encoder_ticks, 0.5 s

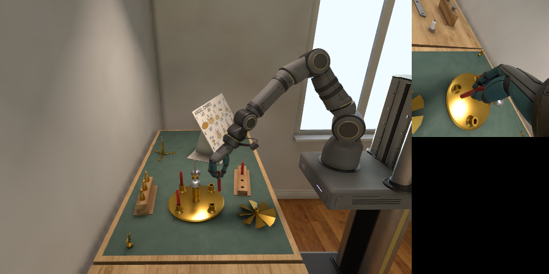R joints 27 29 40 108 -25 14 2, 537 105 950, 0 -1 -100, 91 42 -1, 4, tips 13 30 105, 21 46 105, 5 48 106. Torso joints 573. Base. Camera 574 823 1414, 1 -92 -40, -100 -1 -1
2350,2382,2501,3278,1760,2212,2067,4,13,30,105,21,46,105,5,48,106,573,0,0,2048

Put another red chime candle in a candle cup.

2293,2493,2492,3168,1730,2231,2026,0,14,41,101,19,42,104,5,42,103,573,0,0,2048
